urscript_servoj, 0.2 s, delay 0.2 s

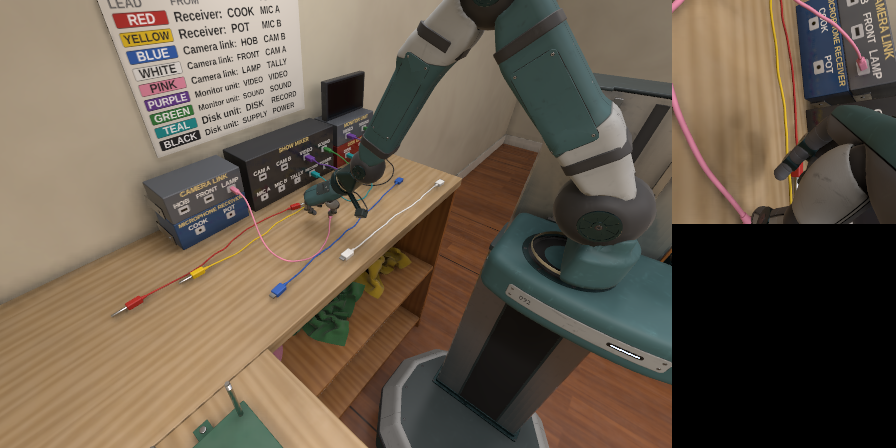R joints 84 34 123 -22 -41, 104 -536 33, -37 -30 -88, 61 -79 1, 19, tips 16 22 124, 15 67 126, 7 44 74. Torso joints 650. Base. Camera 600 -39 540, -59 -52 -62, -66 75 0
servoj([1.4682, 0.5956, 2.1403, -0.3921, -0.7239])
rq_move(205)
set_thumb([0.016, 0.022, 0.124])
set_index([0.015, 0.067, 0.126])
set_middle([0.007, 0.044, 0.074])
set_torso([0.650])
set_base([0.000, 0.000, 0.0000])

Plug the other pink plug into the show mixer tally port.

servoj([1.4835, 0.6334, 2.2007, -0.6890, -1.0364])
rq_move(215)
set_thumb([0.016, 0.025, 0.124])
set_index([0.015, 0.068, 0.126])
set_middle([0.006, 0.044, 0.074])
